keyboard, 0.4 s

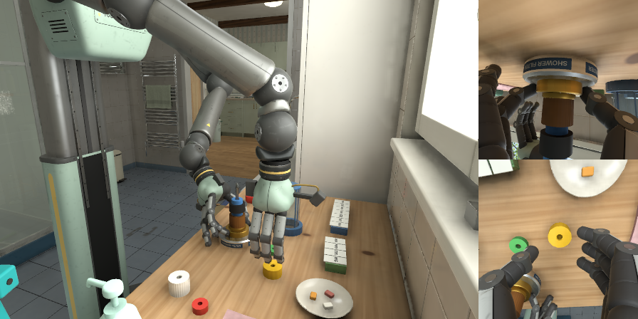R 68 318 526, 1 100 0, -38 0 -93, 56, tips 0 -35 145, 23 32 147, 0 39 147, -23 32 146. L -12 350 667, 53 63 -58, 74 0 67, 52, tips 0 37 144, 23 -78 145, 0 -33 146, -23 -78 145. Base. Camera 385, 0 25 97, 100 0 0

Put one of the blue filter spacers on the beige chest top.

R> a11 r82 w20 x3 middle 0 -3 0 ring 0 1 0 L> s1 x15
